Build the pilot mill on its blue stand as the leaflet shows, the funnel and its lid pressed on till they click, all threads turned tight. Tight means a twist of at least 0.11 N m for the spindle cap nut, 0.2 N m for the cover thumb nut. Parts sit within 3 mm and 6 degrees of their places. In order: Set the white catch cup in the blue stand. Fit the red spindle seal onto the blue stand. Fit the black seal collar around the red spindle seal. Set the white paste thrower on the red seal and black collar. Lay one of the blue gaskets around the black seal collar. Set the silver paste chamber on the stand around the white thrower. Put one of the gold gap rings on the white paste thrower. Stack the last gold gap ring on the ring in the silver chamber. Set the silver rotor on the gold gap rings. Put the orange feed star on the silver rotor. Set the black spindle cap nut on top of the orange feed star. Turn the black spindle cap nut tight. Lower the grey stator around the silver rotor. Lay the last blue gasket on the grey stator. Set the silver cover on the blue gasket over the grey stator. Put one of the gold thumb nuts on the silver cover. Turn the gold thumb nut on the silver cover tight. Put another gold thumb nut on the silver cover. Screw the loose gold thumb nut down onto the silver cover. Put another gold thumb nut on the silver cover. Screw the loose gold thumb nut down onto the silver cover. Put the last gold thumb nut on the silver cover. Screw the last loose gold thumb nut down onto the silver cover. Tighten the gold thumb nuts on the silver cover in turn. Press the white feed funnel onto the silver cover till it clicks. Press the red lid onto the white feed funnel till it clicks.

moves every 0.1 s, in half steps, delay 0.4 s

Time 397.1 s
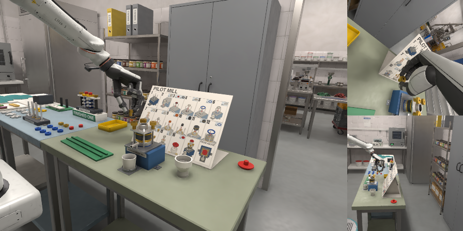C515 R455551460520595477576499565015t521546676i534584678m509581677r485561579l469560572e382452361

R545486405498526498500
R543494409496524500500
R537510423496520500500
R529524438498516498500
R519530462
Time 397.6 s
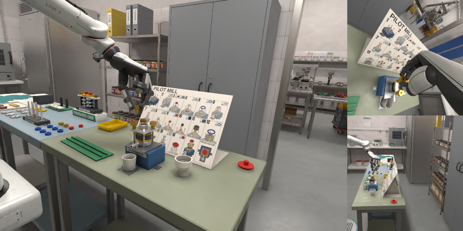C515 R466541436514595473590500544015t521546676i534584678m509581677r485561579l469560572e376451350

R508528480
R502518492
R502508496
hold
hold
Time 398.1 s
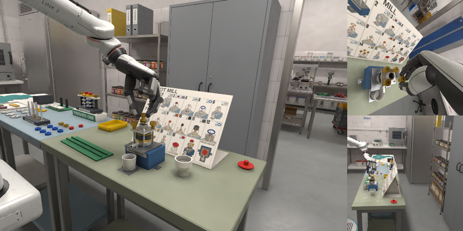C515 R475545418509595471595500530015t521546676i534584678m509581677r485561579l469560572e374451348

hold
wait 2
R498502502t503512497m499497499
R498508502
R500516502
R500520500
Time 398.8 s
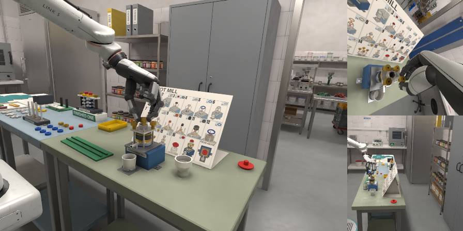C515 R475547417510595470595500530015t521546676i534584678m509581677r485561579l469560572e374451348

R500520498
R500514498
R500506500
R500502500
hold
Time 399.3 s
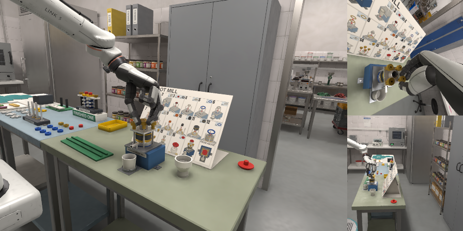C515 R475551417509595470595500530015t521547676i534585678m508582677r485561579l469560572e375451350

hold
R500500500500516500500
R502500500500530500500
R504500504498540500500
R504500502498548500500
R504500502500550502500
